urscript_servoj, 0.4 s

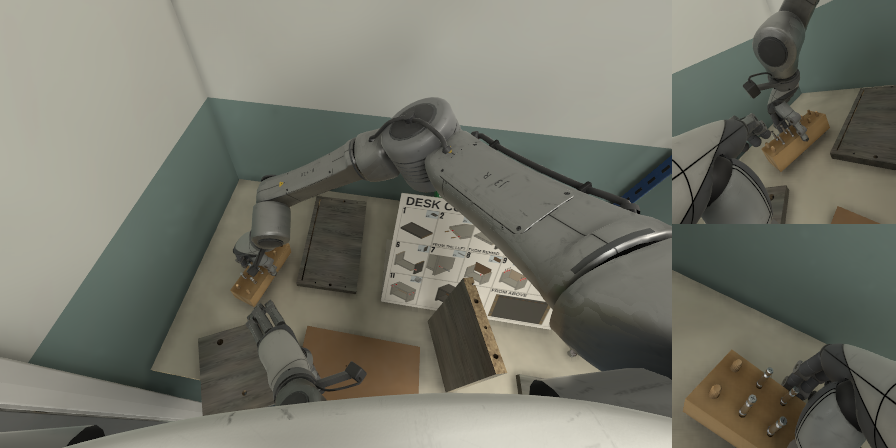R joints 76 6 -108 65 -108 31 -149, 497 157 848, -11 -17 -98, 52 83 -20, 55, tips 13 16 134, 25 87 136, 6 87 135, -11 87 132. L joints -20 12 -70 123 -60 -94 92, 277 60 942, 24 -9 -97, -80 -58 -14, 104, tips 6 39 115, 25 -142 111, 7 -143 113, -11 -144 108. Torso joints 899. Base. Head -5 56. Camera 125 -5 1585, 56 -5 -83, -9 -100 0
servoj([1.3333, 0.1083, -1.8798, 1.1361, -1.8917, 0.5370, -2.5940]) # right
rq_move(120) # right
set_thumb([0.013, 0.016, 0.134]) # right
set_index([0.025, 0.087, 0.136]) # right
set_middle([0.006, 0.087, 0.135]) # right
set_ring([-0.011, 0.087, 0.132]) # right
servoj([-0.3496, 0.2148, -1.2266, 2.1505, -1.0543, -1.6487, 1.6111]) # left
rq_move(0) # left
set_thumb([0.006, 0.039, 0.115]) # left
set_index([0.025, -0.142, 0.111]) # left
set_middle([0.007, -0.143, 0.113]) # left
set_ring([-0.011, -0.144, 0.108]) # left
set_torso([0.899])
set_base([0.000, 0.000, 0.0000])
set_head([-0.0889, 0.9758])

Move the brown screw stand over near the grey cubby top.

servoj([1.3153, 0.0994, -1.8835, 1.1060, -1.8811, 0.5259, -2.6209]) # right
rq_move(156) # right
set_thumb([0.017, 0.061, 0.120]) # right
set_index([0.023, 0.060, 0.130]) # right
set_middle([0.006, 0.070, 0.131]) # right
set_ring([-0.011, 0.079, 0.131]) # right
set_thumb([0.006, 0.039, 0.114]) # left
